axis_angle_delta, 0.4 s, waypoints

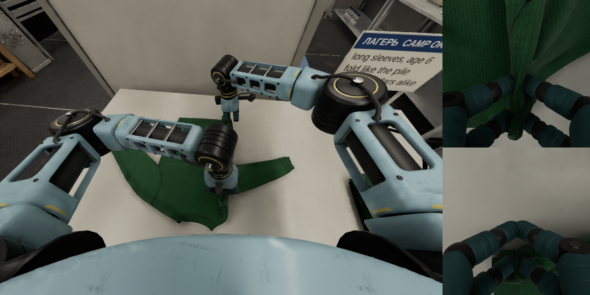R 569 -49 63, 10 -17 -98, -99 9 -11, 0, tips 19 -4 131, 19 5 132, -19 8 129, -19 -8 129. L 266 -6 82, -1 -7 -100, -10 -99 7, 0, tips 18 10 129, 19 -6 127, -19 -8 128, -19 8 128. Base. Head 0 57. Camera 124 0 527, 54 0 -84, 0 -100 0

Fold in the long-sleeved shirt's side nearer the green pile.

right position: 0.2 2.1 -0.8; rotation: -0.93 -0.35 -0.05 6.2; thumb: 0.0 2.4 -1.6; index: 0.0 -3.7 -2.8; middle: 0.0 -3.1 -2.1; ring: 0.0 3.1 -2.1
left position: 0.3 3.0 -1.3; rotation: -0.99 0.10 -0.01 3.3; thumb: 0.0 -1.9 -1.0; index: 0.0 2.5 -1.6; middle: 0.0 2.8 -1.8; ring: 0.0 -2.7 -1.7
base: 0.0 0.0 0.0
